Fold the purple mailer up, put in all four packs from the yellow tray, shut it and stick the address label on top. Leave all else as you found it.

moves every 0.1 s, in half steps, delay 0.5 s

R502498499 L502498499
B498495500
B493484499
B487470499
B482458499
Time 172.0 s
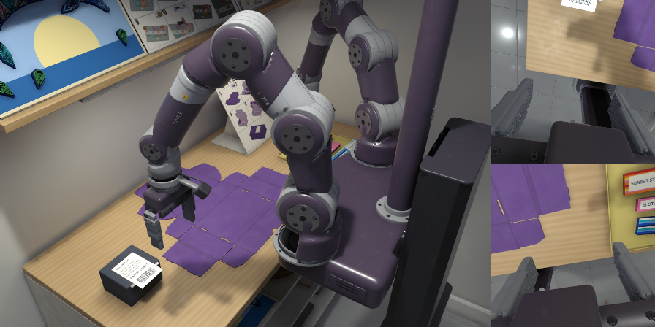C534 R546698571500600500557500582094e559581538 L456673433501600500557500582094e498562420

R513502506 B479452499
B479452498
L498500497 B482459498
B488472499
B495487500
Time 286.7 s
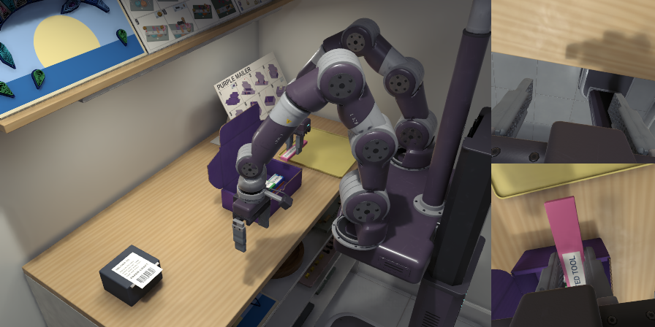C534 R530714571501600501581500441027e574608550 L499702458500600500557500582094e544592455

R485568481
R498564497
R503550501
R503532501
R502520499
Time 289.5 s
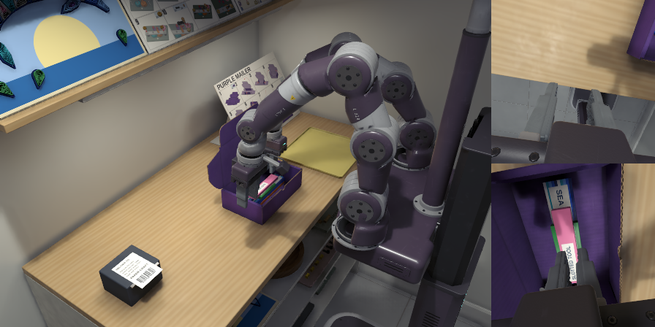C534 R519713557495600501587505452013e572607544 L496688486490599506558501582012e553589459

R546484568510430520500 L490446604511500514500
R536478572510430520500 L490448604511500514500
R522472579511428521500 L488454605510502512500
R493462583510430520500 L487468598508502509500
R464456582509438518500 L488484593507500507500
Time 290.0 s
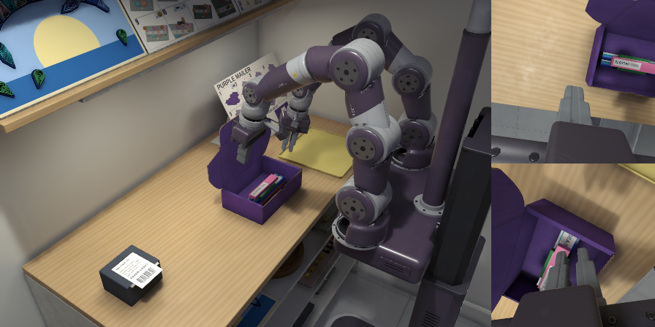C534 R533708576476597499596524513013e588601552 L492674513478596515558500581000e553589464

R446460568506462510500 L488498581
R441470552 L488506567
R444480531 L487510546503502501500
R451488517 L489514531
R471496507 L494510513
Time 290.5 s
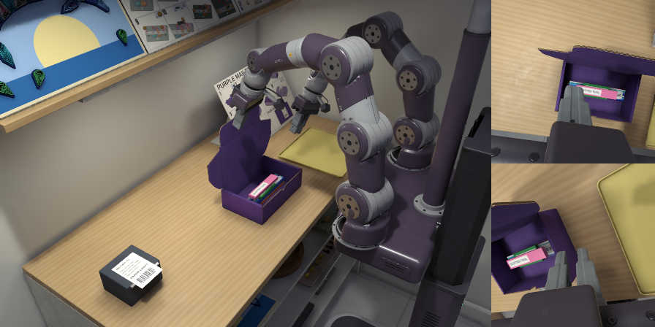C534 R537700596462591486563537568013e592606564 L489663539468592522558501581000e548592475

R490498499
hold
hold
hold
hold
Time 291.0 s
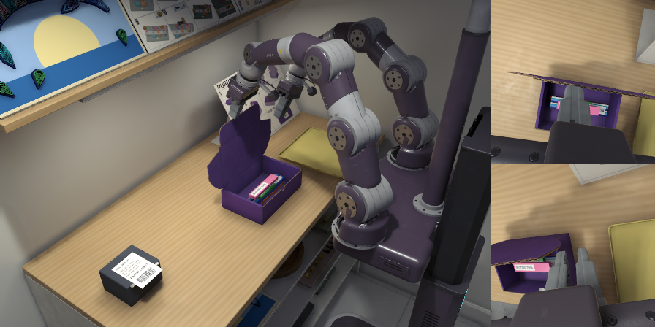C534 R523695607461591483554537575013e585611570 L486666554467592523559500581000e543596484

R498498497 L499498498
hold
R500498496 L501498497
hold
hold
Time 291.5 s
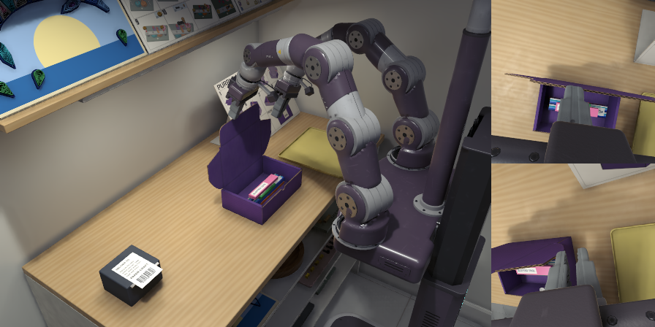C534 R523695607461591484555537575013e585611570 L486666554467591524559500581000e543596484

hold
L495510503
L492520505
L497522502
L507518493
L529514479
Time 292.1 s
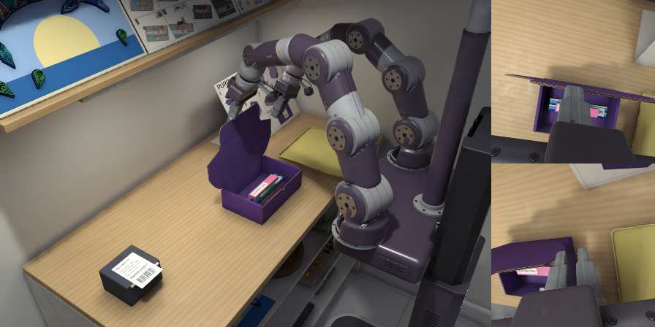C534 R523695607461591484554537575013e585611570 L486666554467591524559500581000e543596484

L550518463500500500500
L559528455499500503500
L561538454499500506500
L559550455499500510500
L552562460500500514500
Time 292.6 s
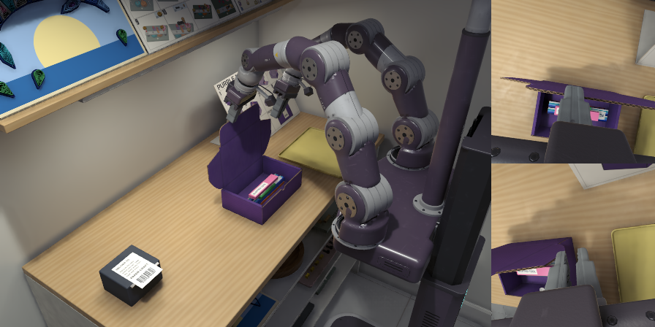C534 R522695607461591484554537575013e585611570 L486670554466591524559500581000e544596484

L545570467502502518500
L537570472502502518500
L528570480504502517500
L517570487505502518500e503530524
Re502500499 L506562494504502517500e499536529
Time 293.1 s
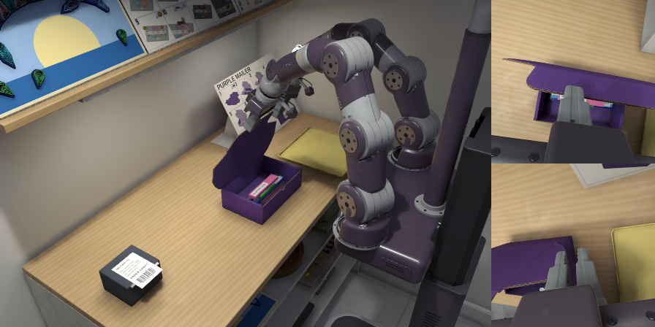C534 R523695607461590484554537575013e585611570 L501675543459587526558503581000e554592474

L500552500502502515500
L500532500
L503504498
L504460495498500489500
L501420494496498479500
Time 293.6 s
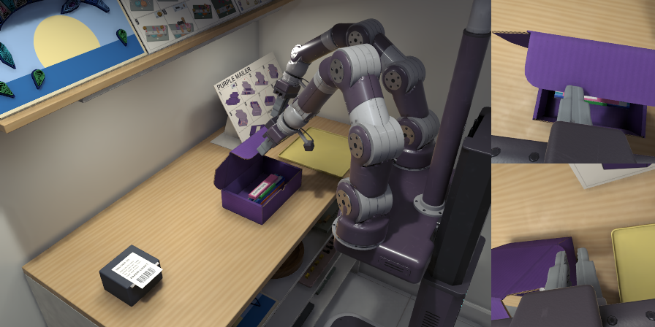C534 R523695607461591484554537575013e585611570 L507693538445578529558511581000e556598477

L488396503496498474500
L475392513494498473500
L465420494496500479500
L457458459500502488500
L441484429505502485500
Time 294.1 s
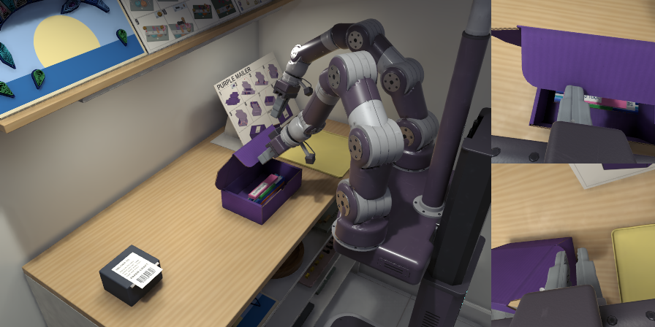C534 R523695607461591484554537575013e585611570 L507690538446579529558510581000e556596475

L426496414508502476500
L408514419512502466500
L395536436513504461500
L390554458515504460500
L394562475514504463500
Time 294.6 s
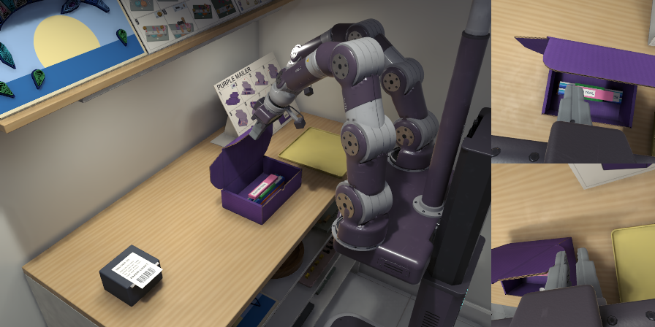C534 R523695607461590484554537575013e585611570 L497674532461588527559501580000e555590466

L411564490512502471500
L429560505509502480500
L453548516504500491500
L470538524
L486522519
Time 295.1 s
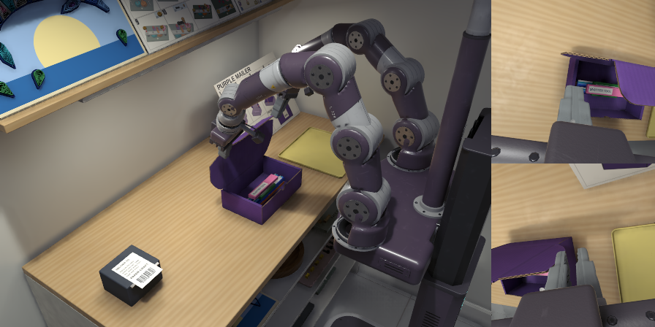C534 R522695607461591484555537575013e585611570 L471684518494592539557471577000e530598469

L496508509501500502500
hold
L502498499
hold
hold
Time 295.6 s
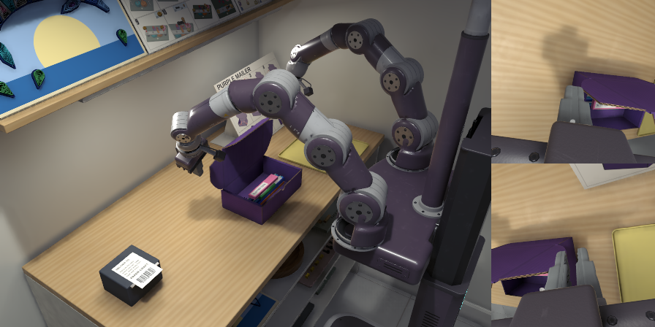C534 R522695607461591484555537575013e585611570 L459696521504591542554463575000e513610474

hold
L503496501
hold
hold
hold
R499498484500500500487 L519498504
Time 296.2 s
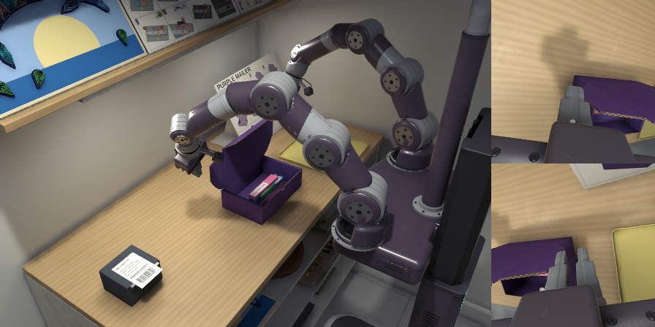C534 R522695607461591484555537575013e585611570 L459696522503590543554462575000e513610474

R496496467 L536496512
R491496463 L539494520
R489496467 L530496521
R498500475 L524502511
R510502479 L520504494
R520504475 L527506487
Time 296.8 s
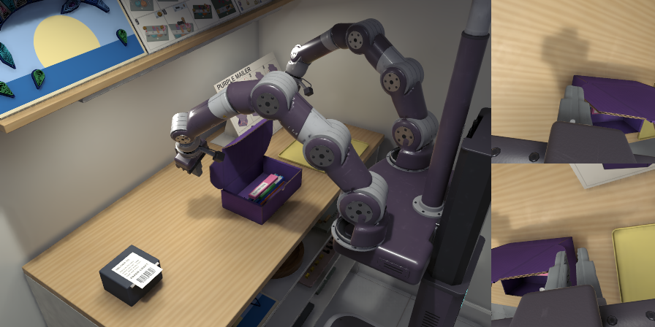C534 R522695605461591484555537575000e585610568 L461696523503590543554463575000e516609474

R522506472 L534506486
R522508467 L537508488
R519508462 L542508492
R516508454 L549508499
R512506448 L554508506
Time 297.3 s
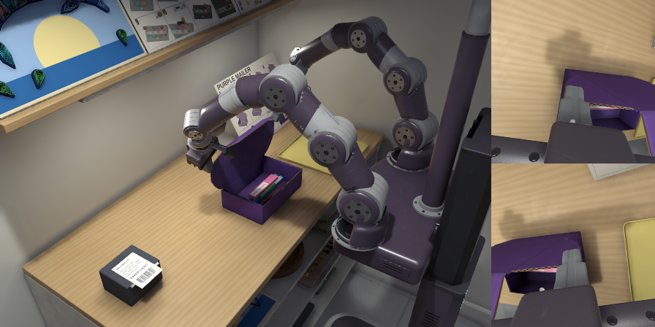C534 R522695598461591485555536575000e587607564 L468696525503590543555463575000e520606474

R501506445 L551506517
R492504446 L547504525
R481502448 L545502533
R474500452498500501500 L539500539
R471498459 L530500540
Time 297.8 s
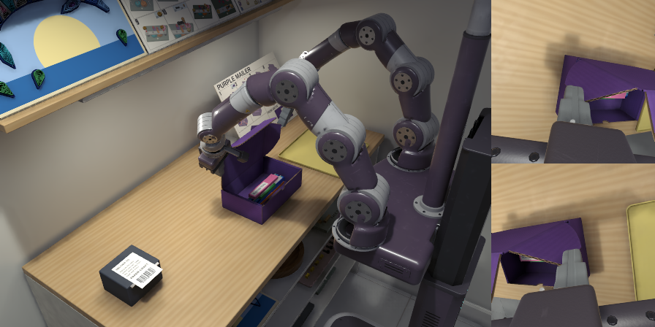C534 R528696588461591485555537575000e590604559 L479697523503590543554463575000e526602473

R473498469 L520498535
hold
R503498498 L501498497
R525498520 L489498471
R537498540 L473498451
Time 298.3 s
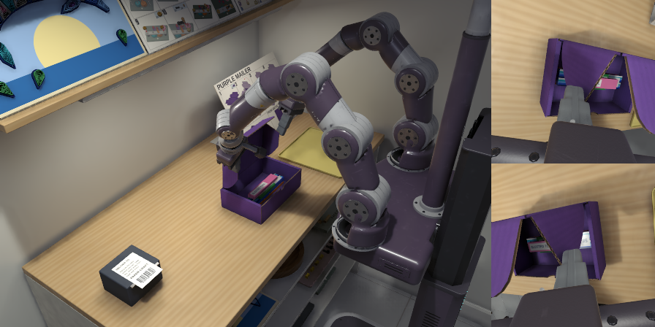C534 R523697577461591484555537575000e589602553 L489698530503591542554463575000e531600476

R541498561 L454498442
R534496576 L439496444
R516490577496502500500 L435490461502496496500
R496484569494506502500 L435484484503492493500
R469484553492510503500 L440484514505492492500
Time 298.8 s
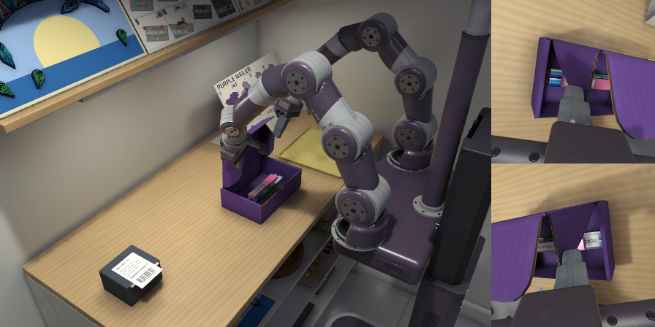C534 R524697577460590484555537575000e590602554 L488697530503590543554463575000e530600475

R450486537492510503500 L449486535506492494500
R462492519 L471490528
R487496506498502501500 L491496513502498499500
L503496501
R503496498
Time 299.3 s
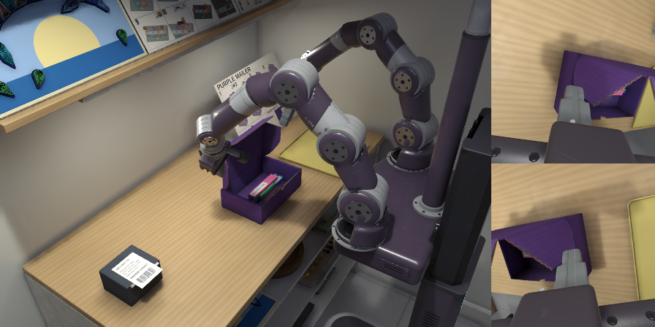C534 R527694595459589481556541572000e589606564 L473695521505589545551459576000e521605472

hold
hold
L500500500
R503498501 L500500500
R503498501
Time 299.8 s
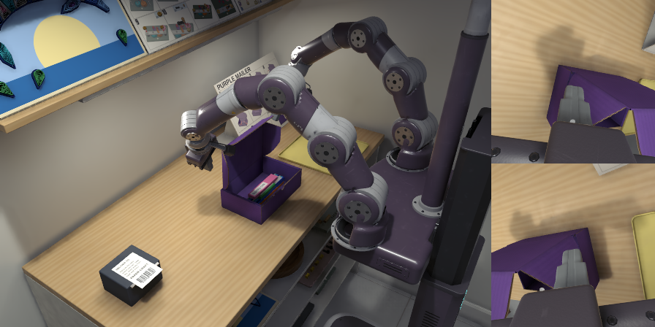C534 R521693598458588480558544568000e586608566 L467694526506588547547456577000e518607474

hold
hold
R483496470 L522498527
R469494444 L541498550
R469496444 L541496550
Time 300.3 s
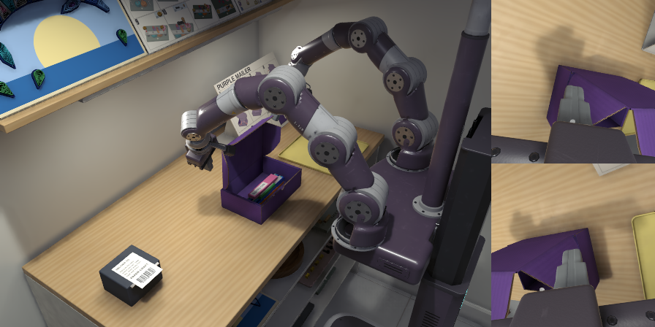C534 R521693599458588480558544568000e586609566 L467694526506588547547456577000e518607474

R477496460 L529496534
R487498475 L521498518
R495498484 L514498508
R496498483 L514498508
R495496482499500498500 L516498511499502498500
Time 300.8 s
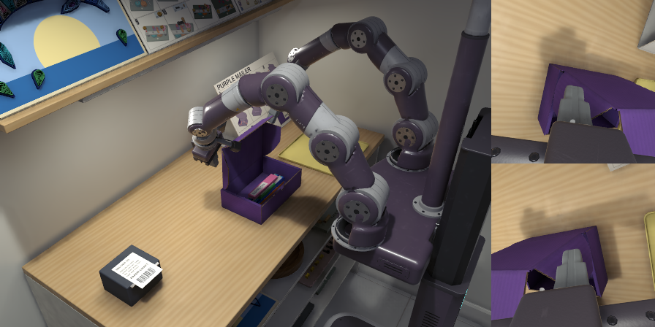C534 R515693590458588480558543569000e584607562 L473694535506588546547457577000e521606478

R498498482 L517498508
R502500485497500499500 L515500502
R508502483497498499500 L517502496501502497500
R516506480 L523506492500502496500
R527512471496496498500 L534512483498502494500
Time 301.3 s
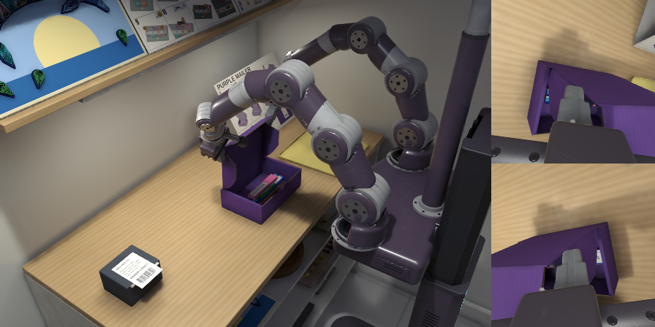C534 R513693586459589480559543569000e583607560 L476694537506589546547457577000e523606479

R539518464494496494500 L546520475497504492500
R544526460493496493500 L552528469496504490500
R544534458493496493500 L552536469495504492500e503494498
R543544459490494492500 L553544471494506490500e497498502
R542552462490494492500 L549552473494506490500e492504505
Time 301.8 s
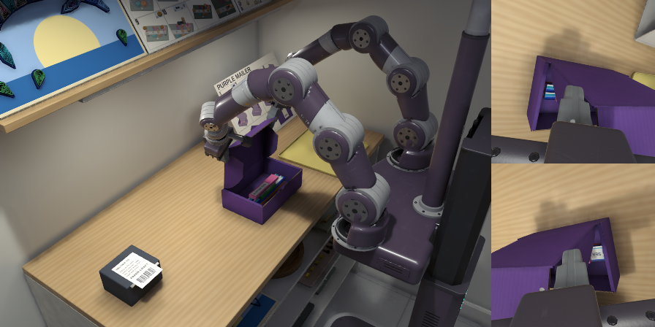C534 R517693583460589479559543569000e585605558 L481695535508589545548457577000e525604478

R535558466492494491500 L544558477495504489500
R528560470493496493500 L538560481496504490500
R522562472 L534560486
R518560477496498498500 L529560489498502497500
R515554479 L522554493
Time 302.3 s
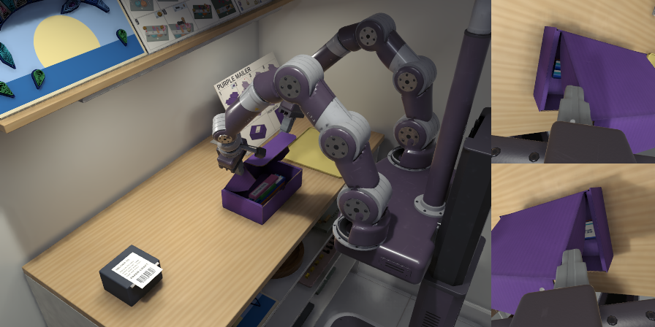C534 R529702574466590474559543569000e588604557 L493703526515590541548458577000e526602477

R512546485 L516548495
R512526497 L506528491
R514506510 L496506483
R517486527 L481486474
R519476538 L471478469
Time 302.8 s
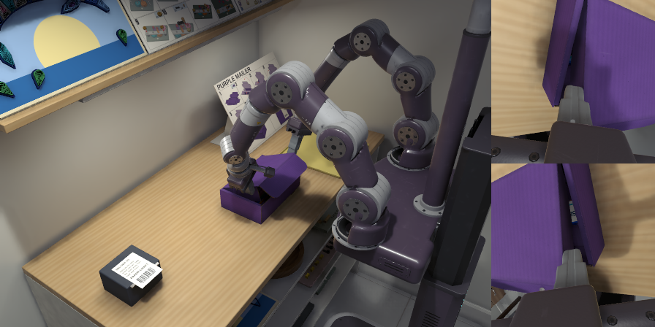C534 R535718569469591471559542569000e584609559 L499719522518591538547458577000e521608480

R514482529 L479482478
L492492491
hold
hold
hold
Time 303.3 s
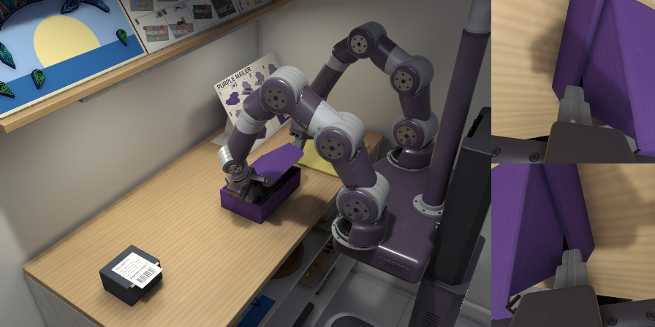C534 R538718574469590470559543569000e586610562 L496719517519590538547457577000e519609477

R503498498
hold
L503498498
hold
hold
hold
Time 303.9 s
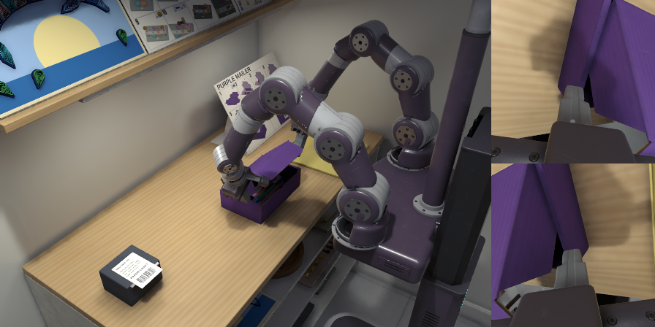C534 R539717575470590470559543569000e586610563 L495718516519590538547457577000e519608476

R507474507 L477488505501506502500
R512448516500498500500 L451478512502514506500
R512422519506486501500 L431480525502532515500
R507408515511470502540 L425488538504548521500
R499404506518452503540 L426492544504556526500
R491408494524436504540 L431494544507560529500
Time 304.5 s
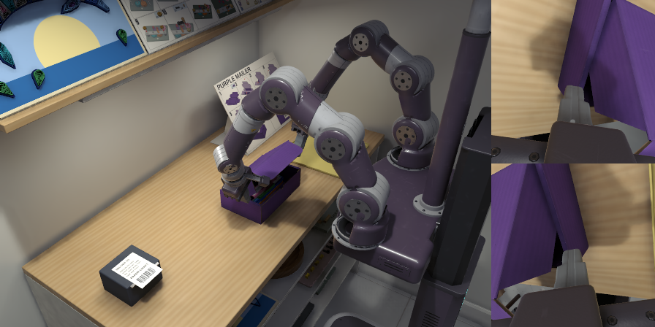C534 R539717575470590470559543568000e587609563 L495718516519590538548457577000e518609476

R480428472525428506536 L442498544507560529500
R469450456526426507500 L453498549507560529500
R463472445528424506500 L471498559507560529500
R462488444528426506500 L491500567507560529500
R460498440526428507500 L513500572507560529500
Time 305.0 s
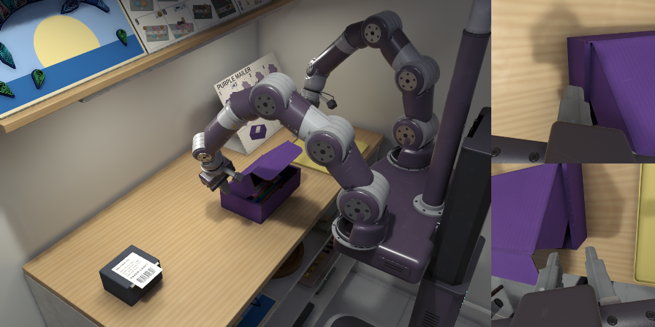C534 R540695579475593472538536585054e594600555 L476714525518592534578466552000e511616481

R459502439526428507500 L530500573507560529500
R455506434526428507500 L540504574507560529500
R455510429526430507500 L546508575507560529500
R451518427520440506500 L554518574506552525500
R453524430515456505500 L557528568505540518500
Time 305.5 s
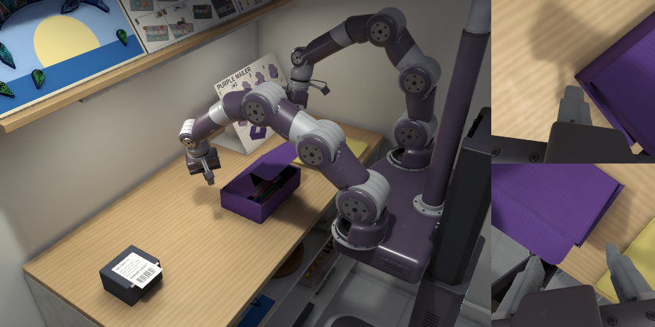C534 R531687567485597483474513596076e591598545 L467715540513595530599487500000e510623491

R461524442507476503500 L549532552502522511500
R471518454 L539528535
R486510474 L522516517
hold
hold
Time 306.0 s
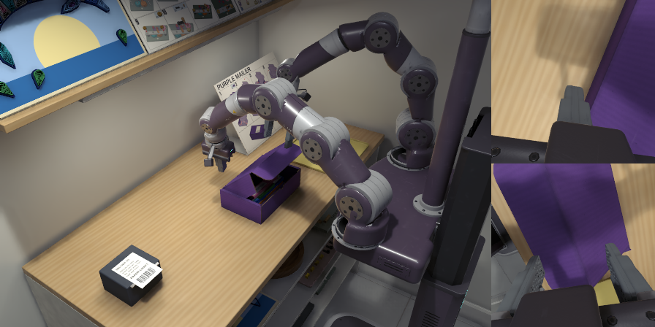C534 R519690550487599496424493564076e584600537 L479718559506595530587510451000e517626502

hold
hold
hold
hold
R504498500
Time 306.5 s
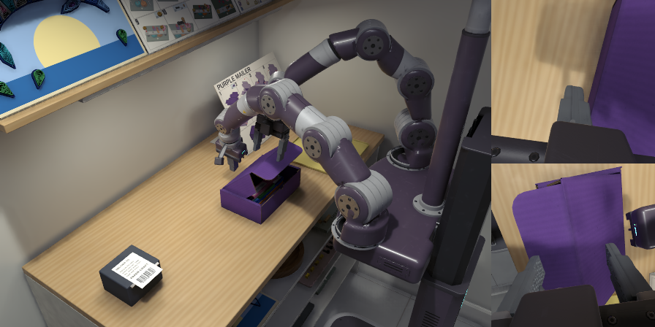C534 R513693542486599497419491559076e580602535 L485723566505595530583513446000e520628505

hold
L503498501
hold
hold
R503528498498500497500 L510508496
R502554499496500493500 L516516492
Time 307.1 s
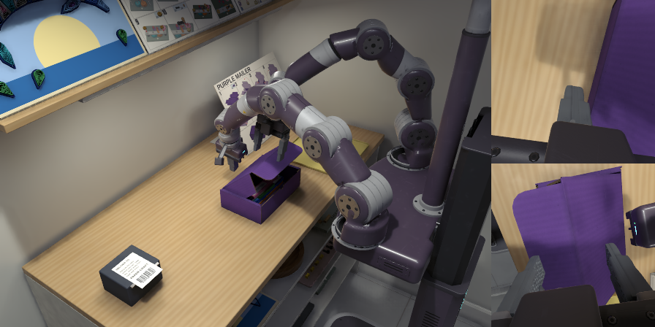C534 R514693542486599497420491559076e581602535 L485723565505595530583513446000e520628505

R495560503496498493500 L519518493
R488550508497498495500 L516512495
R486544511498500497500 L511508495
R484542512
R484534512502500503500
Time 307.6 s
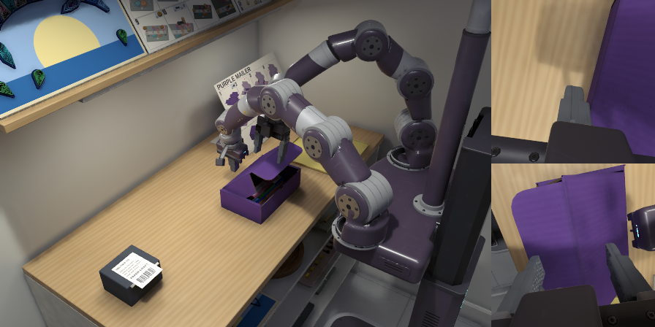C534 R514699542489599495419494559077e577604536 L487725565505595530583513446000e520628505

R488528510504500507500
R491524508506500510500
R496524505508502512500e493500497 Le500502500
R500522500510502515500 L505500497501500502500
R507520496512502516500 L505500497
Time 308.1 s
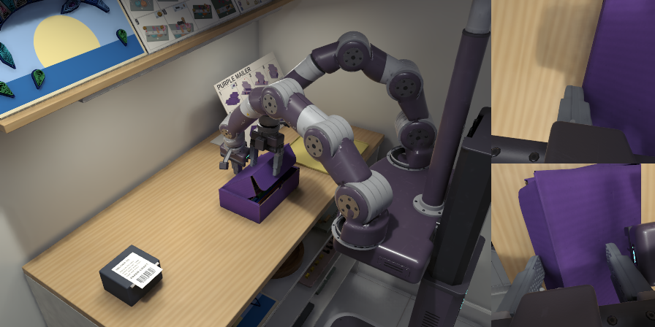C534 R510710544492599493419498559076e569611539 L488726565504595530583514446000e521628505

R514512491
R519508485500500500500
R524508482496500493500
R529516482492498488512
R524530485487498483500
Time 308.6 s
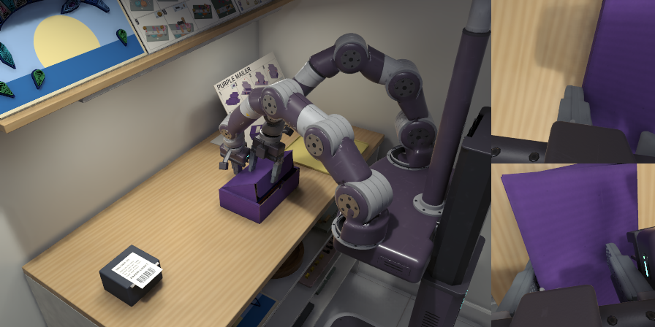C534 R510717545481598501421484559077e569611537 L488727565504595531583514446000e521628505

R514538491483498477500
R510538494487498480500
hold
hold
R502498496497500499500
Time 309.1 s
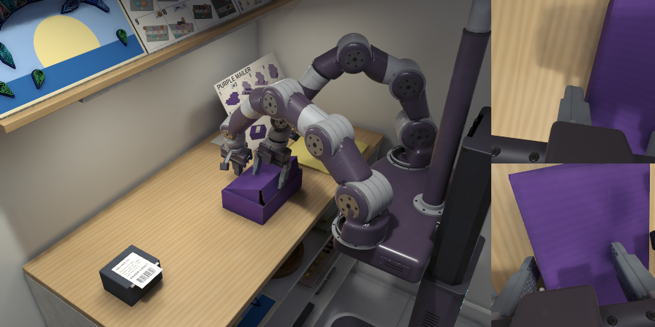C534 R515721541487599496420492559090e569611537 L489727564504595530583514446000e521628505

hold
R502500499
hold
hold
R504478502 L495472496504498502500
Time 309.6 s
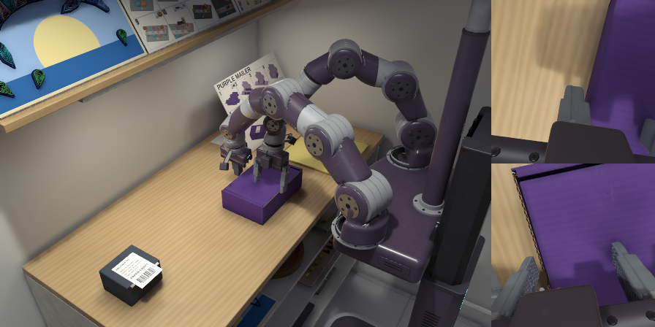C534 R515724541494599492419500558090e565616538 L489727564504595530583514446000e521628505

R508456509 L489444490506498506500
R515442524499500503500 L482422476505498516500
R521444544500500504500 L478414457504500526500
R528456570499500506500 L473424425501502535500
R531474589499500506460 L468444394495504541500
R532486596499500506460 L466462375493506545500
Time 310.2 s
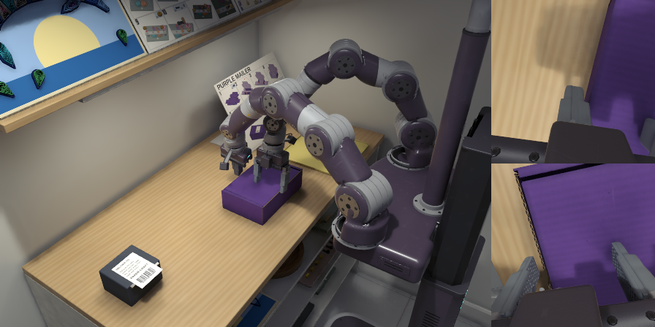C534 R515721542494599491419500558090e567613539 L487723564503595532583515447000e522624503

R531490597502500506460 L467472369493508545524
R528492582500502504460 L473480382495508537500
R524492568502502503471 L476484399499508529500
R521494563502500503500 L475486405503506527500
R522494564501500502500 L468486390507506529500
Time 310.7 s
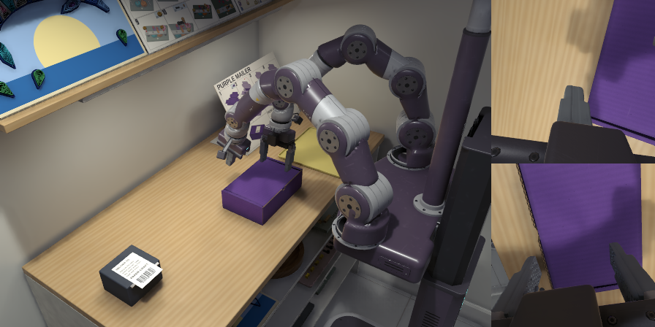C534 R521710558489599490419497558054e576607547 L480706546477591534574539445000e531605487

R521494563 L462484373511504529500
R519494552 L458492363517498527500
R514496541 L458504363521494522500
R508498523501500502500 L452518369526492519500
L449526371530492517500
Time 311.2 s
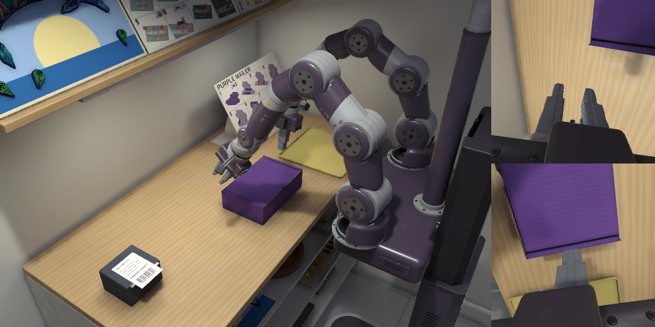C534 R528709577485598490419494559000e581607556 L474701518453581536556559441024e535598472

R502498499e500502500 L446532371535490518500e408568397
Re500500496 L448532370536490520500e416584383
L451532375534494523500e435594380
L454530382529496527500e452602388
L461526397519494523500e469584411
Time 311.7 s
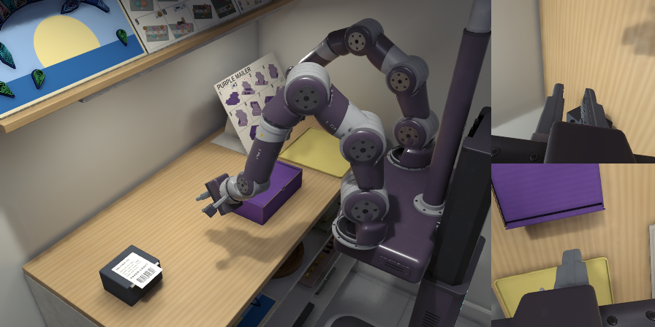C534 R531708588484598489419493559000e582608561 L461703482437559550542581458024e523604452

L465520411508490516500
L473516432500490512500
L479512449498490508500
L489506471
L497500488498496501500
